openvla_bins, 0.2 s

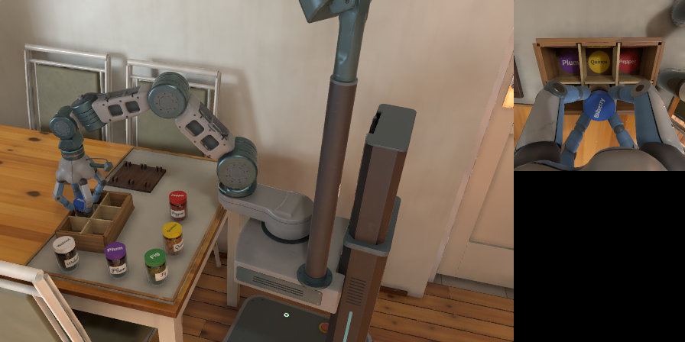R -511 90 1382, -4 84 55, -80 30 -52, 49, tips 0 -34 156, 34 0 157, 0 34 157, -34 0 157. Base. Camera 951, 4 -84 -55

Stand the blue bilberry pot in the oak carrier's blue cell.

128 128 128 128 128 128 90 128 125 128 132 128 128 128 132 128 124 128 128 128 128 128
